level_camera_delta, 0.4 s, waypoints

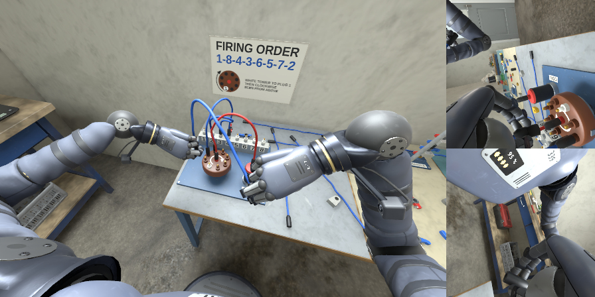R 67 328 174, -39 88 27, -84 -23 -49, 11, tips 15 33 124, 23 58 126, 6 59 125, -10 43 56, -22 42 51. L -94 427 391, 48 62 62, -75 -8 66, 10, tips 15 -34 124, 24 -58 126, 6 -59 125, -10 -43 56, -22 -42 51. Base. Camera 638, 0 74 67, 100 0 0

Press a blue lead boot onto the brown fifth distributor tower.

R443596549524489500489t503523491i498487495m499490496r500499500l500500500 L428490562502494504490t501483495i499509497m499508496r500500500l501500500 B500500500
